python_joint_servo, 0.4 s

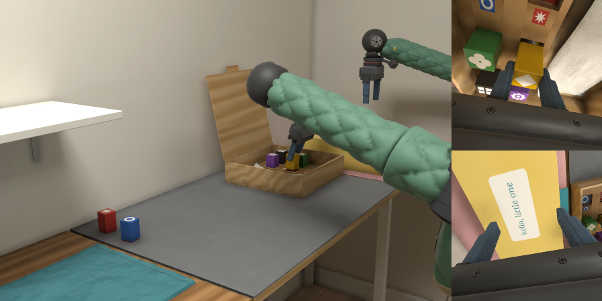R joints 126 80 -101 109 -77 110 -149, 606 -568 263, 0 0 -100, 0 100 0, 84. L joints 110 -4 -109 82 -90 71 -92, 783 -311 73, 37 0 -93, -1 100 0, 35. Torso joints 461. Base. Camera -121 1277 564, 59 -77 -25, -80 -60 -1
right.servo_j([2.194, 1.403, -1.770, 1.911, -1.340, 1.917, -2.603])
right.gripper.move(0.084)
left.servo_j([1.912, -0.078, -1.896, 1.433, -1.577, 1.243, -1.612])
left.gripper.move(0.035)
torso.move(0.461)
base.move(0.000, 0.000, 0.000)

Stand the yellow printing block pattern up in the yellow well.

left.servo_j([1.906, -0.078, -1.901, 1.436, -1.584, 1.238, -1.606])
left.gripper.move(0.027)
